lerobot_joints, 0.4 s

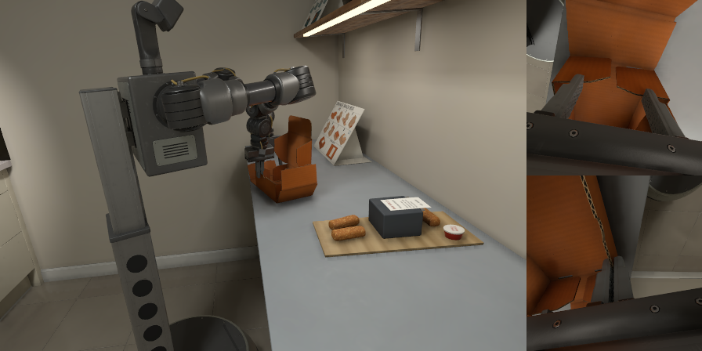R joints 94 -5 -108 101 -62 -3 112, 415 71 70, 2 17 -98, -99 12 0, 2. L joints 97 24 -112 105 -59 4 72, 497 124 84, -1 -20 -98, 99 -16 2, 78. Torso joints 782. Base. Camera -137 -1092 490, 42 85 -31, 88 -46 -8
{"right_j1.pos": 94.2, "right_j2.pos": -5.1, "right_j3.pos": -108.0, "right_j4.pos": 101.2, "right_j5.pos": -62.0, "right_j6.pos": -3.2, "right_j7.pos": 112.3, "right_grip.pos": 2, "left_j1.pos": 97.3, "left_j2.pos": 24.1, "left_j3.pos": -111.7, "left_j4.pos": 105.1, "left_j5.pos": -59.2, "left_j6.pos": 4.4, "left_j7.pos": 71.6, "left_grip.pos": 71, "t1.pos": 781.8, "forward.pos": 0.0, "left.pos": 0.0, "turn_left.pos": 0.0}

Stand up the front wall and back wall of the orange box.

{"right_j1.pos": 100.5, "right_j2.pos": -5.2, "right_j3.pos": -105.2, "right_j4.pos": 109.5, "right_j5.pos": -66.8, "right_j6.pos": -7.5, "right_j7.pos": 120.7, "right_grip.pos": 55, "left_j1.pos": 96.7, "left_j2.pos": 23.5, "left_j3.pos": -112.2, "left_j4.pos": 104.0, "left_j5.pos": -59.4, "left_j6.pos": 5.0, "left_j7.pos": 71.2, "left_grip.pos": 71, "t1.pos": 781.6, "forward.pos": 0.0, "left.pos": 0.0, "turn_left.pos": 0.0}
